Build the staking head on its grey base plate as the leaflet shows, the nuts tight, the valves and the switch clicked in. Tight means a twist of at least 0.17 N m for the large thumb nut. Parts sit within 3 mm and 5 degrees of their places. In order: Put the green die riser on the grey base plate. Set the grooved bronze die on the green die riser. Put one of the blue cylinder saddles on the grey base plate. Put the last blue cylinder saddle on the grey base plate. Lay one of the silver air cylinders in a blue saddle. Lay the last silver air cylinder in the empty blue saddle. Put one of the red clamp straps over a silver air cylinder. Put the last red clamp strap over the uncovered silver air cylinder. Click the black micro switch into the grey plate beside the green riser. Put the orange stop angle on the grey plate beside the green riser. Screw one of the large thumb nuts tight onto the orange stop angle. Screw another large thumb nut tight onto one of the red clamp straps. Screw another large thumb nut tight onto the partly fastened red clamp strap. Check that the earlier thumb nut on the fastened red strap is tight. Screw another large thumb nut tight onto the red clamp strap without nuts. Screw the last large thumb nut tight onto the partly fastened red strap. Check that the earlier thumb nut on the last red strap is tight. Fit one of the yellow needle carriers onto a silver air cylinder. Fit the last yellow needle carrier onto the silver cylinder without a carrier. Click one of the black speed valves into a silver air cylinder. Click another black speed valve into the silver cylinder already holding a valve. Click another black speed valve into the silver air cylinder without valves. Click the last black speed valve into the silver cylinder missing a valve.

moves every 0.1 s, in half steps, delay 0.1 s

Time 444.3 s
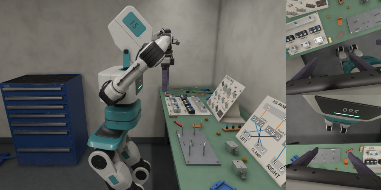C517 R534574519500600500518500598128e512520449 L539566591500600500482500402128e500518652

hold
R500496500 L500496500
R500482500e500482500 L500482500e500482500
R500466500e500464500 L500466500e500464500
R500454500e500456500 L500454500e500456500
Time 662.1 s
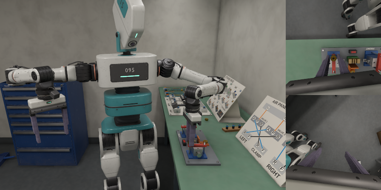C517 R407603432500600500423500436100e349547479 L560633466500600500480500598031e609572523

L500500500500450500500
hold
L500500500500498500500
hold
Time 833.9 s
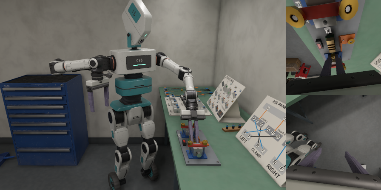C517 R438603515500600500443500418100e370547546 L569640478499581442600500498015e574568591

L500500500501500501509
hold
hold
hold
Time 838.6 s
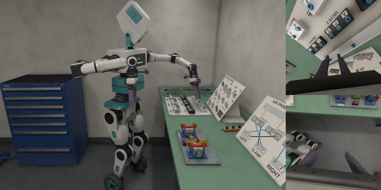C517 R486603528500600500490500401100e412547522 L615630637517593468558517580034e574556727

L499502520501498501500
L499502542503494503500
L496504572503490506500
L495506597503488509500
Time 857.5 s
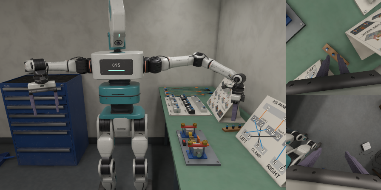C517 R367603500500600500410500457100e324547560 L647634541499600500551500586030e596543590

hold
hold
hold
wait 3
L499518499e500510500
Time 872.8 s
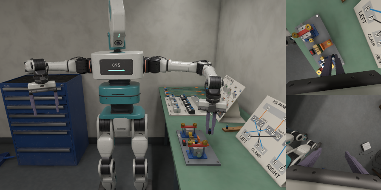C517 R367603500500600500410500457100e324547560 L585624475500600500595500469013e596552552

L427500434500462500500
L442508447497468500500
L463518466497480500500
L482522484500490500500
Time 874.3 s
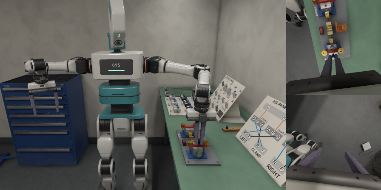C517 R367603500500600500410500457100e324547560 L569631461500600500600500498013e587556533

L500524500
L500524500
L501528499
L501534499
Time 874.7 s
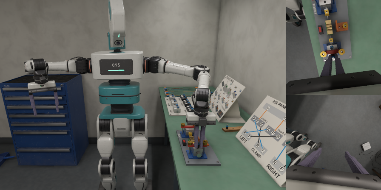C517 R367603500500600500410500457100e324547560 L569635461500600500600500498013e587557533

L501532499
hold
hold
L503518500
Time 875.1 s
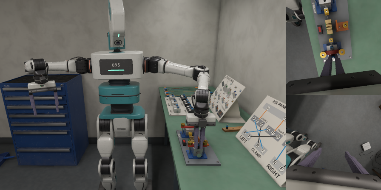C517 R367603500500600500410500457100e324547560 L569636461500600500600500498013e587557532

L503510500
L501504499
L501498499
L501496499
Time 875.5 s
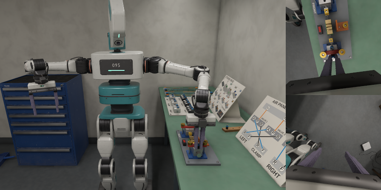C517 R367603500500600500410500457100e324547560 L569636461500600500600500498013e587557533

hold
hold
L501496499500500500510
hold
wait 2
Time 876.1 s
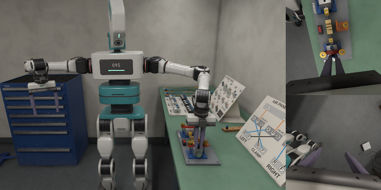C517 R367603500500600500410500457100e324547560 L569636461500600501600500498017e587557533

hold
hold
L499480501
L501456504
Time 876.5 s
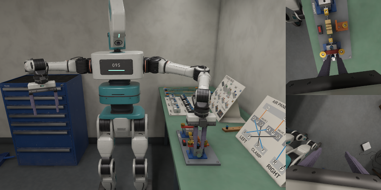C517 R367603500500600500410500457100e324547560 L569635461500600501600500498023e587557533

L519440523500504500500
L541440547500510500507
L561464569500514500500
L575494586500516500500
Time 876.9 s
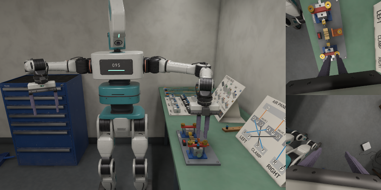C517 R367603500500600500410500457100e324547560 L575623467500600500600500493023e591553539

L582508593501518501500
L582512593501518501500
L580512592501518499500
L579512593501518499500
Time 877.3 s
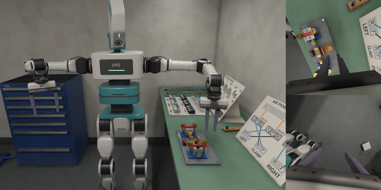C517 R367603500500600500410500457100e324547560 L593624488500600500598500480030e597550560

L580512595500518500500
L582514593501518501500
L582514593501518501500e493486572
L580512592500518500500e491494566
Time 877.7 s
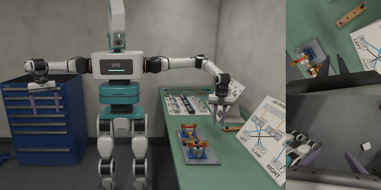C517 R367603500500600500410500457100e324547560 L611627509500600500594500466030e598545579

L580512592500518500500
L579512590501518499500
L571516582501516499500
L559520566500514500500
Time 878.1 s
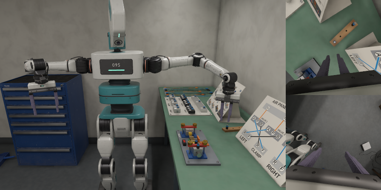C517 R367603500500600500410500457100e324547560 L628630529500600500589500454030e595543592

L541520544499510499500
L522520523
L508512512501502499500
L503504503
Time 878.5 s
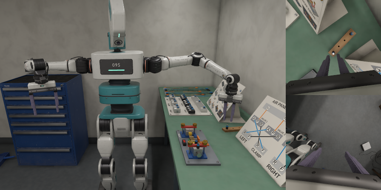C517 R367603500500600500410500457100e324547560 L636634537500600500586500449030e594543596

hold
hold
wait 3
L499516499
L497536497
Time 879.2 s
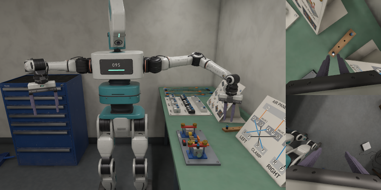C517 R367603500500600500410500457100e324547560 L636634537500600500586500449030e595543595

L499550496
L500554497e506514480
L500544500
L500528500
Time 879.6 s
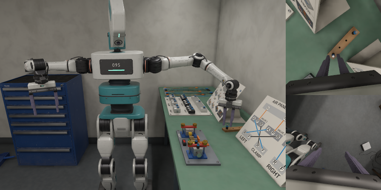C517 R367603500500600500410500457100e324547560 L636644537500600500586500449030e596545592

L501514501
hold
hold
L500500500500500500470
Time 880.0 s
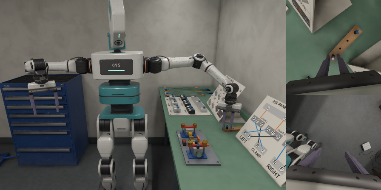C517 R367603500500600500410500457100e324547560 L636648537500600500586500449030e596545590

hold
hold
hold
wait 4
L499480499
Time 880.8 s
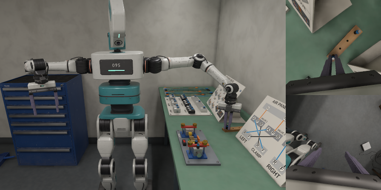C517 R367603500500600500410500457100e324547560 L636648537500600500586500449013e596545590

L493456498500498500500
L473438492500494500500
L448430483500488500500e489488535
L419442472501482501500e491492528
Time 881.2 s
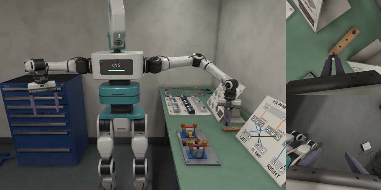C517 R367603500500600500410500457100e324547560 L633640536500600500587500450013e595543594

L398460464501476501500e494492517
L391472460501474501500e498496504
L388476460500474503500
L387478458499474501500
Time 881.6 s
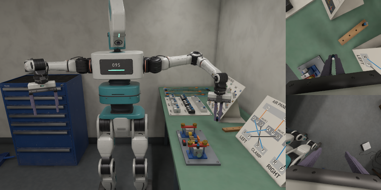C517 R367603500500600500410500457100e324547560 L613630529501600500594499465013e593542598

L387480461500474500500
L387480461500474503500
L391484462500476503500e513516452
L403496467500478503500e513522449
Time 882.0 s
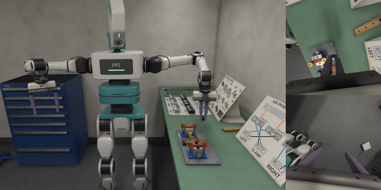C517 R367603500500600500410500457100e324547560 L588625520501600500599499484013e595542593

L420506471500480503500
L450516481500488500500
L476522492500494500500
L492514497
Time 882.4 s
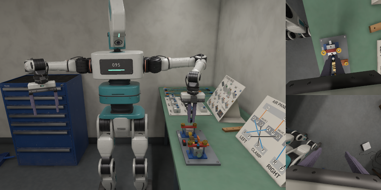C517 R367603500500600500410500457100e324547560 L571626514501600500600499497013e598545582

L499504499
hold
hold
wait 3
L500514500
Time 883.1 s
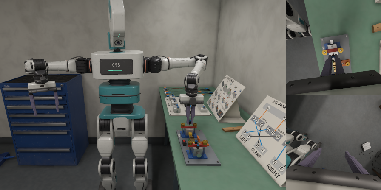C517 R367603500500600500410500457100e324547560 L570628513500600500600500499013e598545582

L501528499
L501532499
L501528499
L500524500
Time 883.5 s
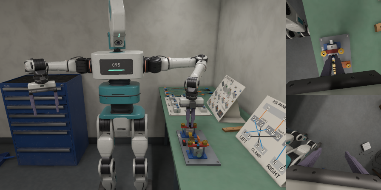C517 R367603500500600500410500457100e324547560 L570633513500600500600500498013e598545580

L500522500
L500528500
L500534500
L501530501
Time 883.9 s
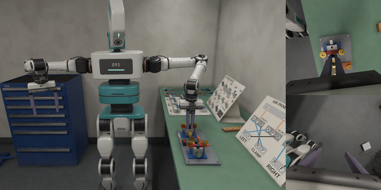C517 R367603500500600500410500457100e324547560 L570636513501600500600499498013e598546579

hold
hold
L500518500
L500510500
L500504500
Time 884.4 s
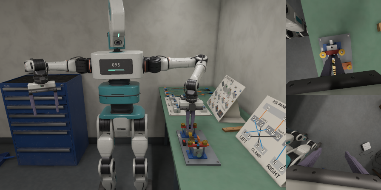C517 R367604500500600500410500457100e324547560 L570636513500600500600500498013e598546579

L500500500
L500498500
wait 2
L500498500501498501510
hold
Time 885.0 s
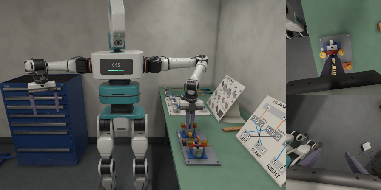C517 R367603500500600500410500457100e324547560 L570636513500600500600500498013e598546579

L500498500500500500500
hold
hold
hold
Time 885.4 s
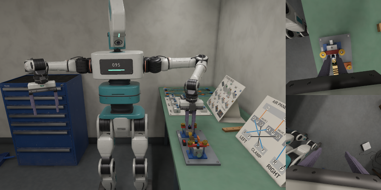C517 R367603500500600500410500457100e324547560 L570636513500600500600500499023e598546579

L500482500
L504460502500502500500
L521442508500508497500
L542436513502518496508
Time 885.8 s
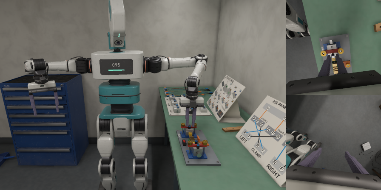C517 R367603500500600500410500457100e324547560 L571630514500600500600500497023e598545581

L573458522502534493500
L601486529502546490500e488492552
L614504533503550489500e487492548
L614510533503550489500e487488542
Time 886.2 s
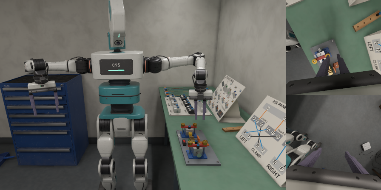C517 R367603500500600500410500457100e324547560 L588623519506600500595494470031e596543591

L614510533505550487500e489490532
L614510533507550488500e492492524
L614510533507552488500e494494514
L614510533507552488500e495494510
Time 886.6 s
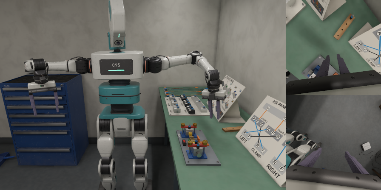C517 R367603500500600500410500457100e324547560 L613625526514599500577489437031e593541598

L612510535510550488500e497494506
L612510532510550488500e500498500
L612510532510550488500e503506494
L612510532512550486500
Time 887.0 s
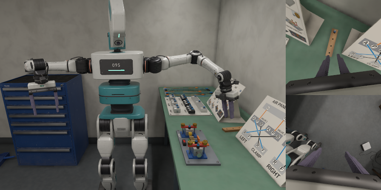C517 R367603500500600500410500457100e324547560 L639627534523597500547489412031e593540599

L609510529513550488500
L605510527513546488500
L590514526512538489500
L570518519510532490500
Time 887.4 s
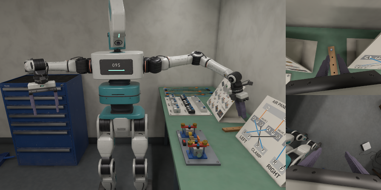C517 R367603500500600500410500457100e324547560 L662629541531595500513496401031e594541595

L545518510507522493500
L525516504504512496500
L511512500
L503504500
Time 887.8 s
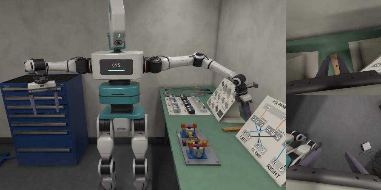C517 R367603500500600500410500457100e324547560 L671633543534594500498500400031e596543591

hold
hold
hold
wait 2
L500518500
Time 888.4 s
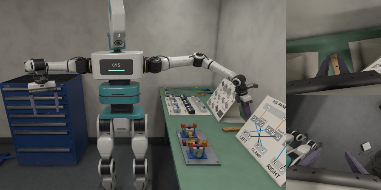C517 R367603500500600500410500457100e324547560 L671633543534594500498500400031e596543590

L499536499e502514493
L499550499
L500554500
L500544500
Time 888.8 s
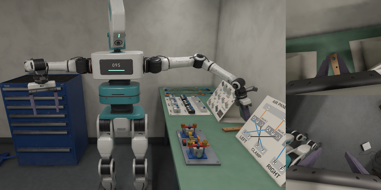C517 R367603500500600500410500457100e324547560 L671640543534594500498500400031e597545588

L500530500
L500516500
hold
hold
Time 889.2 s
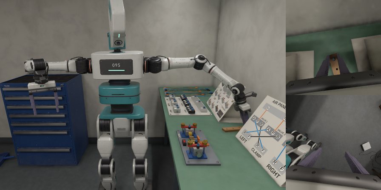C517 R367603500500600500410500457100e324547560 L671648543534594500498500400031e597547584

L499500499500500500469
hold
L500500500
hold
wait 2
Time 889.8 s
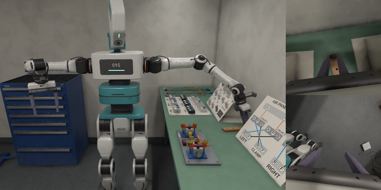C517 R367603500500600500410500457100e324547560 L671648543534594500498500400016e597547584

hold
hold
L500478500
L494454500499498501500
L466440496498486504500
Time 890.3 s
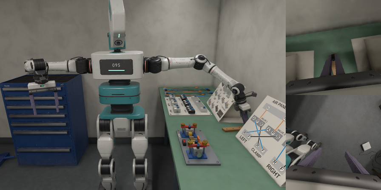C517 R367603500500600500410500457100e324547560 L671646543534594500498500400013e597546585

L438434489497472506500
L409450484497458508500e487482539
L385472482495450510500e492490527
L376484479497446508500e495490513
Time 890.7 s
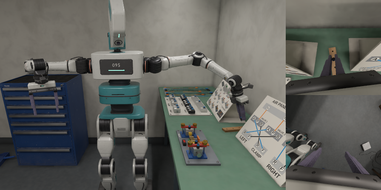C517 R367603500500600500410500457100e324547560 L658633541530595504518498402013e595542594

L375486480500444508500e500498500
L372488480500442508500
L371488479501442507500
L372488480503442506500
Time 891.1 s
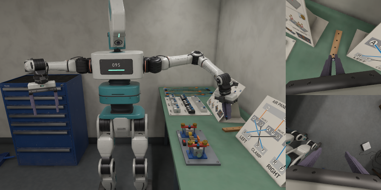C517 R367603500500600500410500457100e324547560 L631629536523597513556498417013e594540595

L373488479504442504500
L372488480506444503500e511520462
L371488479507444502500
L373488479507444502500
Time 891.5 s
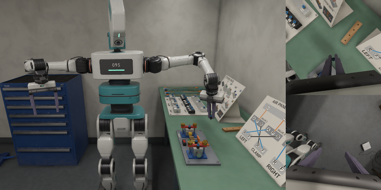C517 R367603500500600500410500457100e324547560 L604626532513596523586500449013e596542589

L378488480508446500500
L393494482509452497500
L413504486509462497500
L442514491504474499500
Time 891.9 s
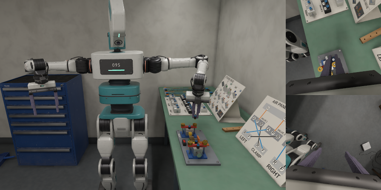C517 R367603500500600500410500457100e324547560 L578624527504595532599501486013e598546577

L470520495503486500500
L487514498
hold
hold
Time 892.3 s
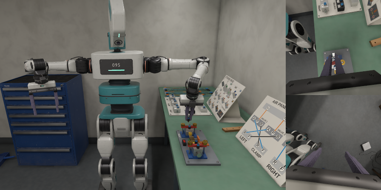C517 R367603500500600500410500457100e324547560 L570627526500594535600500498013e598548570

hold
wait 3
L501498499
hold
L500500500
